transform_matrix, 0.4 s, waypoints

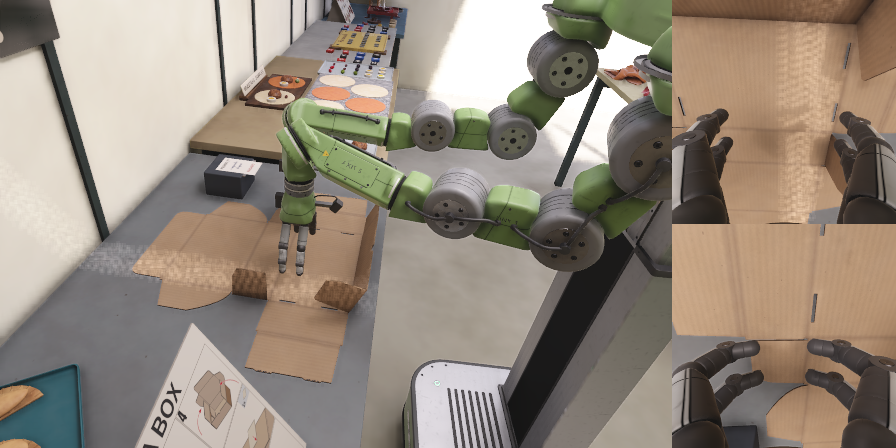R 621 -216 37, 1 4 -100, 3 100 4, 46, tips 18 -31 131, 18 31 131, -18 31 131, -18 -31 131. L 585 9 82, 0 -1 -100, 5 100 -1, 125, tips 18 70 147, 18 -70 146, -18 -70 147, -18 71 146. Base. Camera 471 764 697, 4 -81 -58, -99 -9 7
right matrix: -1.000 0.031 0.007 0.621 0.031 0.999 0.044 -0.216 -0.005 0.045 -0.999 0.037; gripper: 0.046; thumb: 0.018 -0.031 0.131; index: 0.018 0.031 0.131; middle: -0.018 0.031 0.131; ring: -0.018 -0.031 0.131
left matrix: -0.999 0.054 -0.004 0.585 0.054 0.999 -0.007 0.009 0.004 -0.007 -1.000 0.082; gripper: 0.125; thumb: 0.018 0.070 0.147; index: 0.018 -0.070 0.146; middle: -0.018 -0.070 0.147; ring: -0.018 0.071 0.146
base: 0.000 0.000 0.000

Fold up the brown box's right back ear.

right matrix: -1.000 0.030 0.007 0.632 0.031 0.999 0.044 -0.228 -0.006 0.044 -0.999 0.034; gripper: 0.047
left matrix: -0.999 0.053 -0.003 0.584 0.053 0.999 -0.008 0.006 0.002 -0.008 -1.000 0.063; thumb: 0.018 0.071 0.147; index: 0.018 -0.070 0.147; ring: -0.018 0.070 0.147
